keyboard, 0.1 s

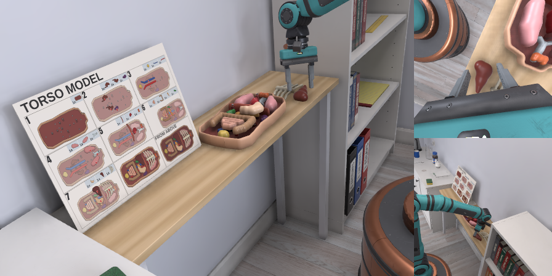R 244 492 1216, 0 98 -21, -100 0 -3, 60. Camera 1292, -6 47 88, 99 13 0

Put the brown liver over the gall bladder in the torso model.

-
